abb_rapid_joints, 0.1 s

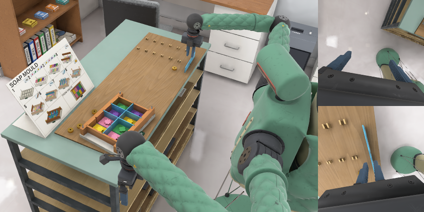R joints 98 92 -91 125 -86 96 -53, 531 -545 92, 1 1 -100, -100 7 0, 17. L joints 23 115 -8 128 119 -88 30, 466 507 264, 0 0 -100, 0 -100 0, 110. Torso joints 514. Base. Camera 203 1159 1289, 20 -70 -68, -95 -32 5
T_ROB_R: MoveAbsJ [97.9,91.8,-90.5,124.5,-86.0,95.6,-53.2], vmax, fine, tool0;
T_ROB_R: g_MoveTo 17.0;
T_ROB_L: MoveAbsJ [23.0,115.5,-7.8,127.7,118.8,-88.4,30.4], vmax, fine, tool0;
T_ROB_L: g_MoveTo 110.0;
Set_torso [514.4];
Set_base [0.0,0.0,0.0];

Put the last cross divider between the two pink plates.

T_ROB_R: MoveAbsJ [96.8,91.9,-91.1,124.7,-87.1,94.3,-53.3], vmax, fine, tool0;
T_ROB_L: MoveAbsJ [23.0,115.5,-7.9,127.7,118.8,-88.4,30.4], vmax, fine, tool0;
